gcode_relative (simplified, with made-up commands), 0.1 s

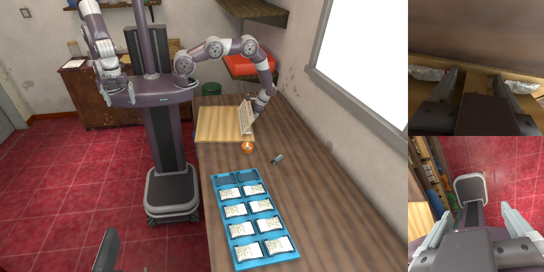R 261 -98 324, 0 0 -100, 0 -100 0, 94. L 52 545 25, -7 -42 -90, 99 -15 0, 70. Base. Camera 1154 197 785, -79 5 -61, 10 99 -4

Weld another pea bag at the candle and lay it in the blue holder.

T2 G91 G1 X0.5 Y2.7 Z2.3 A1.2 B-0.3 C0.0 S70.3
